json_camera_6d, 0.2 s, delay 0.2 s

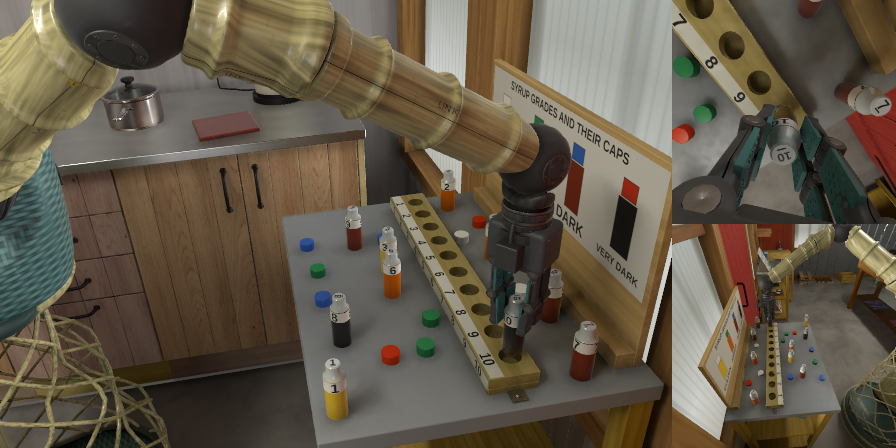R 253 122 828, 6 87 49, 73 29 -62, 28. Base. Camera 1497, -7 -87 -49
{"arm": {"position": [0.253, 0.122, 0.828], "rotation": [0.681, -0.393, 0.618, 0.730, 0.294, -0.617], "gripper": 0.028}, "base": [0.000, 0.000, 0.000]}

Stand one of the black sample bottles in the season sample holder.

{"arm": {"position": [0.253, 0.136, 0.832], "rotation": [0.681, -0.393, 0.618, 0.729, 0.293, -0.618], "gripper": 0.019}, "base": [0.000, 0.000, 0.000]}
